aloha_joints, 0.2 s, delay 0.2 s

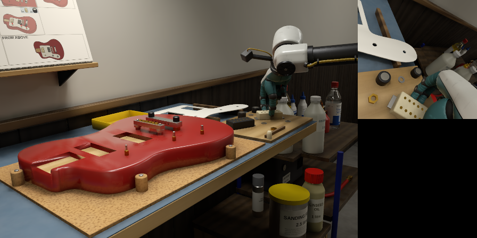R joints -6 50 92 14 -73 75, 379 -592 33, 0 0 -100, 40 -92 0, 33, tips 15 23 124, 24 70 126, 7 70 125, -10 40 60, -21 40 54. Torso joints 442. Base. Camera 221 414 258, 40 -89 -24, -91 -40 -4
[-0.100, 0.868, 1.606, 0.244, -1.278, 1.302, 0.34, 0.015, 0.023, 0.124, 0.024, 0.070, 0.126, 0.007, 0.070, 0.125, -0.010, 0.040, 0.060, -0.021, 0.040, 0.054, 0.442, 0.000, 0.000, 0.000]

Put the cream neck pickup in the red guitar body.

[-0.102, 0.876, 1.615, 0.250, -1.285, 1.306, 0.19, 0.017, 0.046, 0.118, 0.023, 0.057, 0.123, 0.006, 0.060, 0.121, -0.010, 0.042, 0.056, -0.021, 0.041, 0.052, 0.442, 0.000, 0.000, 0.000]
